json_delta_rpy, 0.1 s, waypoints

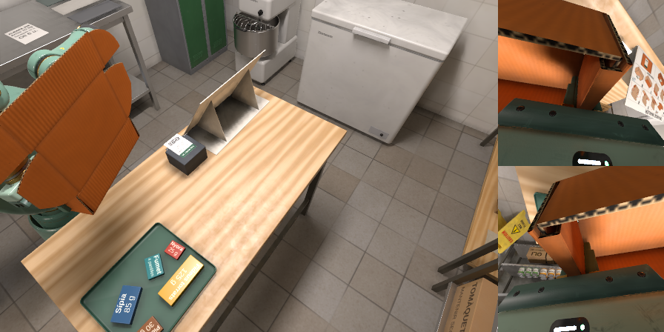R 576 -146 324, 37 2 -93, -13 99 -4, 13. L 542 103 329, 38 10 -92, -14 99 5, 13. Base. Camera 1097 -288 911, -20 55 -81, 94 34 0

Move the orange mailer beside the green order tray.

{"right": {"position": {"x": 0.2, "y": -0.2, "z": -0.2}, "rotation": {"roll": -0.7, "pitch": 0.0, "yaw": -0.8}, "grip": 0.08}, "left": {"position": {"x": -0.1, "y": -0.4, "z": 0.0}, "rotation": {"roll": -0.2, "pitch": 0.1, "yaw": 0.0}, "grip": 0.08}, "base": {"forward": -23.1, "left": -84.1, "turn_left": 8.1}}
